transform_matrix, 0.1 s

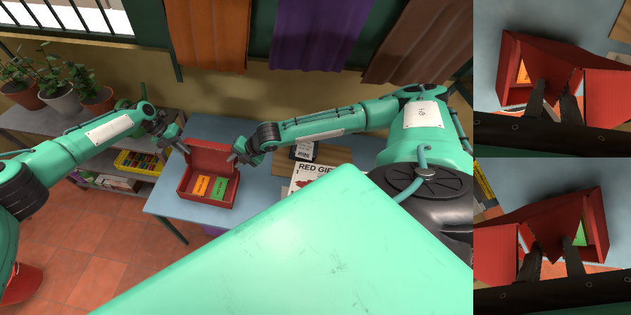R 481 -233 190, 38 39 -84, -67 -51 -54, 28. L 619 -89 191, -38 -41 -83, -47 -69 55, 20. Base. Head -30 54. Camera 118 -38 790, 51 -29 -81, -50 -87 0
right matrix: 0.636 -0.671 0.381 0.481 -0.769 -0.507 0.390 -0.233 -0.068 -0.541 -0.839 0.190; gripper: 0.028
left matrix: 0.799 -0.469 -0.377 0.619 -0.598 -0.692 -0.405 -0.089 -0.071 0.549 -0.833 0.191; gripper: 0.020
base: 0.000 0.000 0.000
head: -0.521 0.944

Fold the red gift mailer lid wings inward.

right matrix: 0.649 -0.659 0.381 0.471 -0.757 -0.509 0.409 -0.249 -0.076 -0.554 -0.829 0.191; gripper: 0.026
left matrix: 0.789 -0.474 -0.392 0.635 -0.611 -0.677 -0.411 -0.077 -0.070 0.564 -0.823 0.194; gripper: 0.030
